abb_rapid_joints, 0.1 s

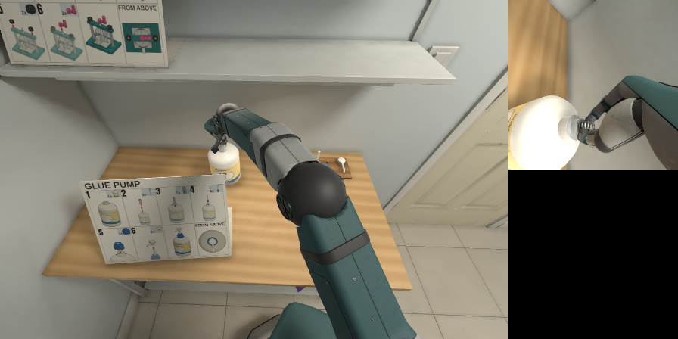R joints -60 51 60 26 -28, 445 662 213, 33 0 -94, 13 99 5, 4, tips 15 32 124, 16 58 126, 7 45 62. Torso joints 581. Base. Head 34 50. Camera 4 216 779, 53 36 -77, 56 -83 0
MoveAbsJ [-60.0,50.8,60.0,25.7,-28.4], vmax, fine, tool0;
g_MoveTo 4.4;
Set_thumb [15.1,32.1,124.0];
Set_index [15.7,58.2,125.8];
Set_middle [6.5,44.9,62.4];
Set_torso [581.3];
Set_base [0.0,0.0,0.0];
Set_head [34.0,50.1];

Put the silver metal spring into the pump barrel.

MoveAbsJ [-60.1,50.5,60.3,25.7,-28.4], vmax, fine, tool0;
g_MoveTo 4.3;
Set_thumb [15.1,30.5,124.1];
Set_index [15.7,58.7,125.8];
Set_middle [6.5,44.9,62.3];
Set_base [0.1,0.0,0.0];
Set_head [33.8,50.0];
